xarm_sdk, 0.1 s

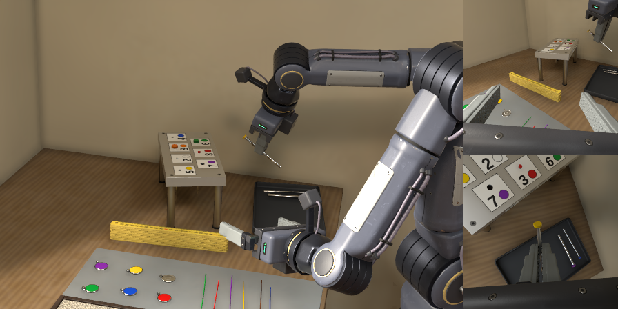R 530 152 164, 42 -15 -89, 33 -89 31, 4. L 316 375 140, 97 -17 -17, -20 -97 -15, 110. Camera -488 1219 760, 66 -64 -39, -68 -73 6
right.set_servo_cartesian([529.7, 151.9, 163.8, 161.2, -19.0, 26.5])
right.set_gripper_position(30)
left.set_servo_cartesian([315.8, 374.8, 140.3, -138.2, -77.0, -52.6])
left.set_gripper_position(850)

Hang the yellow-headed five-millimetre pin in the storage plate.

right.set_servo_cartesian([528.7, 182.9, 185.7, 159.2, -35.3, 22.3])
right.set_gripper_position(0)
left.set_servo_cartesian([315.5, 375.0, 140.3, -137.9, -77.0, -52.9])
